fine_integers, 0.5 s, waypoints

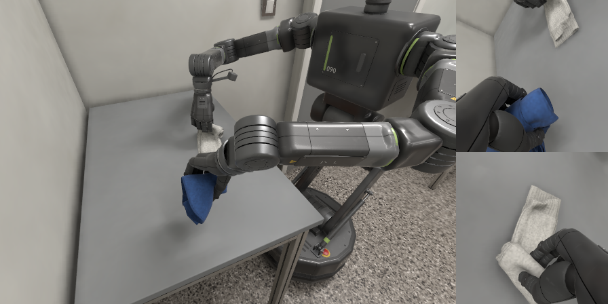R 437 -258 245, -26 -34 -90, 55 71 -43, 5, tips 22 41 122, 21 64 126, 4 59 125, -12 54 122, -28 56 109. L 634 81 304, 31 -2 -95, 8 100 0, 16, tips 15 -32 124, 21 -63 125, 4 -63 125, -12 -58 122, -27 -60 110. Base. Camera 793 405 707, -43 -65 -62, -83 56 0
43707,-25820,24490,-9471,-27733,6332,516,2217,4141,12197,2051,6409,12601,423,5906,12462,-1226,5441,12183,-2789,5590,10871,63404,8121,30359,1089,28281,-139,1586,1507,-3198,12412,2143,-6276,12508,386,-6291,12515,-1248,-5831,12206,-2731,-5954,10965,0,0,0

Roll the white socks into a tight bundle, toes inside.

45434,-23421,22211,-5997,-25893,12616,0,2118,7623,10132,1952,3443,11307,449,4666,11869,-1222,5349,12202,-2786,5537,10872,63430,8266,30352,1084,28278,-152,1471,1495,-3276,12398,2142,-6238,12496,389,-6271,12512,-1241,-5866,12204,-2706,-6020,10962,1,7,2
